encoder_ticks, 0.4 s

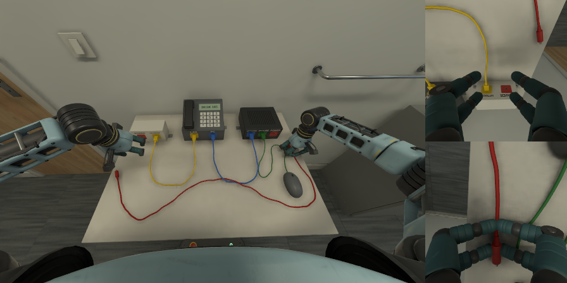R joints 62 61 -79 81 80 -80 -79, 475 -389 -8, -10 -2 -100, -15 99 0, 0, tips 19 -5 110, 19 7 110, -19 11 107, -19 -11 107. L joints 60 79 -63 134 67 -82 -35, 423 281 141, 34 4 -94, -1 100 4, 43, tips 19 30 131, 19 -30 131, -19 -30 131, -19 30 131. Torso joints 679. Base. Head -2 53. Camera 126 -1 571, 60 -2 -80, -3 -100 0
2751,2739,1153,2967,2954,1137,1155,0,19,-5,110,19,7,110,-19,11,107,-19,-11,107,2732,2944,1332,3572,2808,1111,1646,43,19,30,131,19,-30,131,-19,-30,131,-19,30,131,679,0,0,2048,2028,2651

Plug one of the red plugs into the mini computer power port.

2765,2748,1159,2987,2959,1114,1164,0,19,13,91,19,-18,81,-19,-10,85,-19,10,85,2732,2942,1332,3570,2808,1110,1645,43,19,29,131,19,-30,131,-19,-30,131,-19,30,131,679,0,0,2048,2027,2650
